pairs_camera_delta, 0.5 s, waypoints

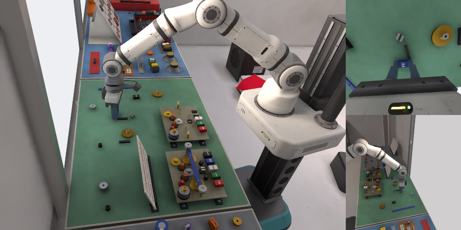R -231 -6 1103, -9 77 63, -2 63 -77, 27. Base. Camera 730, 10 -77 -63

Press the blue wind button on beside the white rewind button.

position x=+6 y=-11 z=-9 rotation rx=+0.1 ry=-0.7 rz=-0.6 grip=-26 | base forward=+0 left=+0 turn_left=+0.0
